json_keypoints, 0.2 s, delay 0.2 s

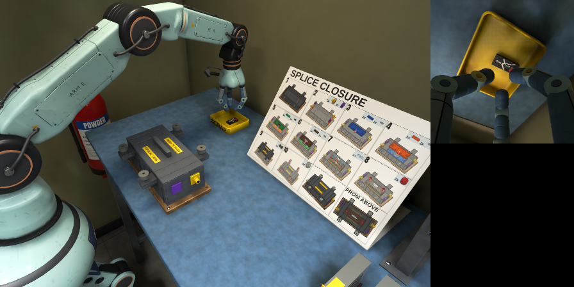R 634 103 75, 0 0 -100, 100 -1 0, 22, tips 0 -19 146, 17 9 146, -17 9 146. Base. Camera 70 -599 581, 46 66 -60, 81 -59 -2
{"arm": {"points": [634.3, 102.6, 194.5, 612.6, 102.9, 74.6, 655.1, 102.4, 74.5], "thumb": [0.0, -19.5, 146.1], "index": [16.8, 8.7, 145.8], "middle": [-17.0, 9.3, 146.4]}, "base": [0.0, 0.0, 0.000]}

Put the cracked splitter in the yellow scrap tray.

{"arm": {"points": [628.4, 101.9, 214.3, 586.1, 102.5, 94.5, 669.7, 101.5, 94.1], "thumb": [0.0, -43.0, 146.1], "index": [37.1, 21.9, 146.7], "middle": [-37.8, 21.8, 146.4]}}
